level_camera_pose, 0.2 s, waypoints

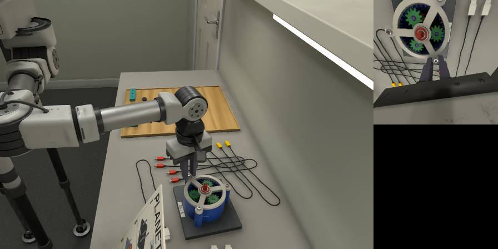R 18 546 524, 2 100 -1, -87 1 -50, 15. Base. Camera 641, 1 59 81, 100 -2 0
R505637381502600499413501450015 B500500500

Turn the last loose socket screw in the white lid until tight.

R505637381501600499448500414015
